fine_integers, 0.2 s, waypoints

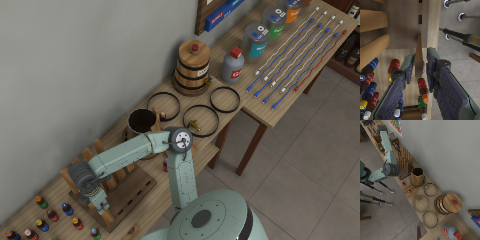R 417 274 181, -13 -7 -99, -85 -51 14, 21. Base. Camera -23 193 1496, 46 -21 -86, -33 -94 6
41718,27380,18111,26223,-14881,-1126,2068,0,0,0

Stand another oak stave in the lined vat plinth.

41686,27385,17960,26224,-14887,-1148,2071,4,-18,0
